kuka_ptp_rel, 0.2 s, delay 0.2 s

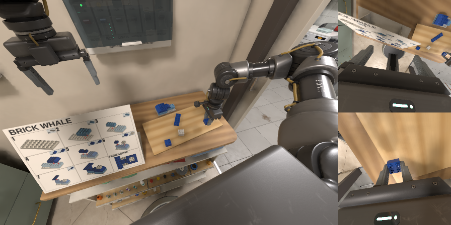R joints 105 60 -120 120 -71 -2 -113, 417 -403 68, 0 0 -100, 99 -17 0, 30. L joints 155 0 -146 96 -27 60 -172, 496 101 402, 0 0 -100, 0 -100 0, 110. Torso joints 746. Head -24 48. Camera 121 -33 600, 61 -27 -74, -41 -91 0

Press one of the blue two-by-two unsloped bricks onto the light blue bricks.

R: PTP_REL {A1 -0.30, A2 -6.41, A3 0.92, A4 -8.01, A5 0.34, A6 3.42, A7 -2.91}
R: GRIP(19.5)
L: PTP_REL {A1 0.21, A2 -0.02, A3 0.04, A4 -0.08, A5 -0.04, A6 0.25, A7 0.00}
SET_torso({t1 -1.7})
